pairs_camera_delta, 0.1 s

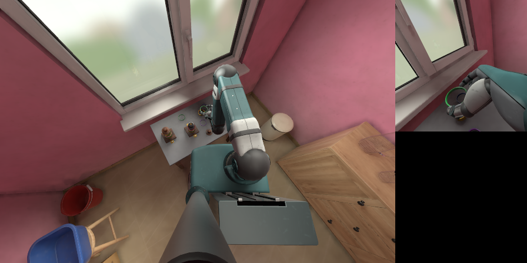R 54 -167 996, -66 -28 70, 61 -74 28, 37, tips 15 10 124, 15 81 126, 6 44 71. Camera 1024, 0 -36 -93

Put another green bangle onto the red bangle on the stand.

position x=-34 y=+33 z=-13 rotation rx=+0.0 ry=-2.3 rz=-4.5 grip=-3 thumb thumb_x=+0 thumb_y=+2 thumb_z=+0 index index_x=+0 index_y=-2 index_z=+0 middle middle_x=+0 middle_y=+0 middle_z=+0
